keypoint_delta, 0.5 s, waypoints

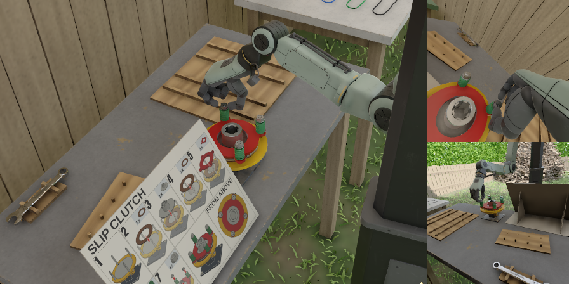R -37 1006 1187, 0 100 1, -93 0 36, 12, tips 22 35 128, 23 78 130, 8 53 89, -13 48 79. Base. Camera 1149, -4 69 72, 100 6 0

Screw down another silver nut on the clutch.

R498500500493500517505500480t501503500i501495500m500500499r500500500 B500500500
